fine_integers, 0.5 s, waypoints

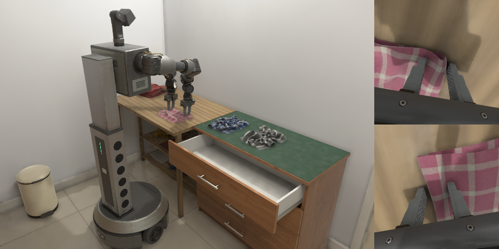R 549 -88 796, -6 1 -100, -100 6 6, 35. L 556 96 797, -6 0 -100, 100 -5 -6, 35. Base. Camera -1018 -1521 1670, 67 61 -41, 67 -74 -2
54904,-8766,79634,21299,-22539,-740,3492,55564,9628,79678,-22482,-21332,637,3457,0,0,0

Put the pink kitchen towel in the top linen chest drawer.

54821,-8763,79209,21304,-22539,-739,3492,55624,9634,79195,-22481,-21333,635,3457,0,0,0
